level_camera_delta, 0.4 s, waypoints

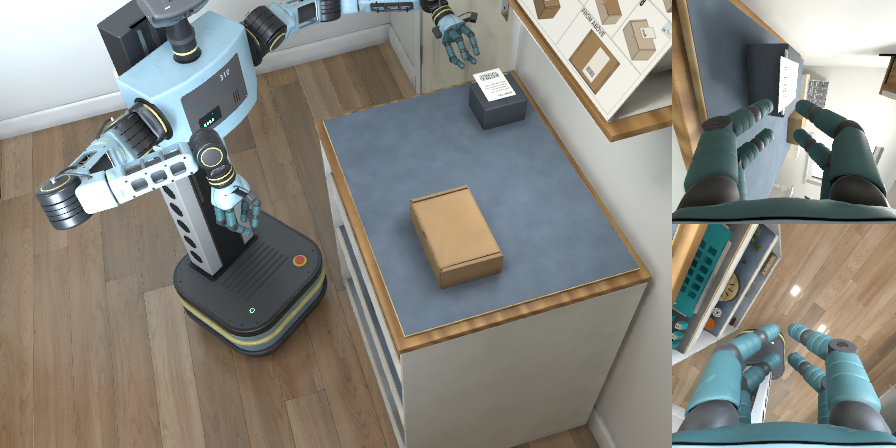R -328 1258 1004, 16 98 -13, -62 0 -78, 8, tips 18 -12 131, 19 12 131, -19 12 131, -19 -12 131. L 236 1312 1578, 39 31 -87, 13 -95 -28, 22, tips 18 19 131, 19 -19 131, -19 -19 131, -19 19 131. Base. Camera 1422, -8 78 62, 100 10 0

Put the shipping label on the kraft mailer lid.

R500500500500500500499i500501500m500501500r500501500 L540518472500499500501t500500500i500500500m500500500r500500500 B500500500
